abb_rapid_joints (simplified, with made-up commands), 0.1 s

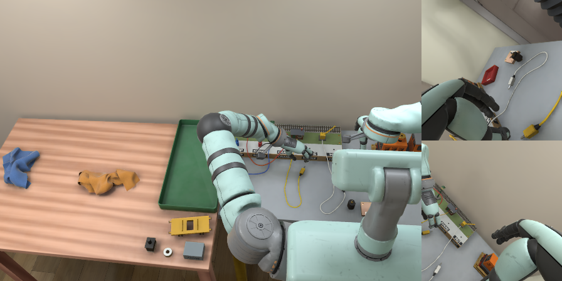R joints 124 52 -90 127 -128 93 -104, 403 -41 327, 0 0 -100, 100 0 0, 81, tips 13 -10 103, 18 89 104, 3 90 105. L joints 97 46 -125 80 3 43 39, 517 107 91, 15 -24 -96, 19 96 -21, 26, tips 13 -20 105, 18 -59 106, 4 -59 105. Torso joints 274. Camera -347 192 1236, 62 16 -77, 11 -99 -11
T_ROB_R: MoveAbsJ [123.8,52.1,-90.2,126.6,-128.0,92.8,-104.3], v10, fine, tool0;
T_ROB_R: g_MoveTo 80.6;
T_ROB_R: Set_thumb [12.6,-10.3,103.3];
T_ROB_R: Set_index [17.8,89.0,104.3];
T_ROB_R: Set_middle [3.4,89.6,105.3];
T_ROB_L: MoveAbsJ [97.3,46.5,-125.5,79.8,3.5,43.4,38.7], v10, fine, tool0;
T_ROB_L: g_MoveTo 26.0;
T_ROB_L: Set_thumb [13.0,-20.3,104.8];
T_ROB_L: Set_index [17.9,-58.8,105.7];
T_ROB_L: Set_middle [3.6,-58.8,105.2];
Set_torso [273.5];

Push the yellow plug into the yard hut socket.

T_ROB_R: MoveAbsJ [123.9,52.1,-90.2,126.6,-128.0,92.8,-104.3], v10, fine, tool0;
T_ROB_L: MoveAbsJ [99.8,40.2,-129.7,75.9,-1.2,45.3,40.2], v300, fine, tool0;
T_ROB_L: Set_thumb [12.9,-20.4,104.8];
T_ROB_L: Set_index [17.2,-58.6,105.6];
T_ROB_L: Set_middle [3.7,-59.4,105.1];
